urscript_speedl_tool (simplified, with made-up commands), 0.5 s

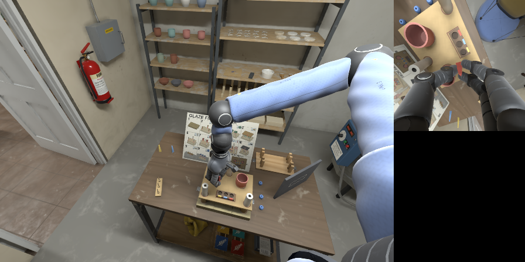R 95 709 436, 3 100 -1, -72 2 -69, 0, tips 0 -12 177, 15 13 179, -15 8 177. Base. Camera 907, 0 68 73, 100 0 0

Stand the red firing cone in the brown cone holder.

speedl(in_tool([0.121, -0.036, 0.068, 0.01, 0.00, 0.27]), a=5)
rq_move(255)
set_thumb([0.000, 0.000, 0.000])
set_index([0.000, 0.000, 0.000])
set_middle([0.000, 0.000, 0.000])
set_base([0.000, 0.000, 0.000])
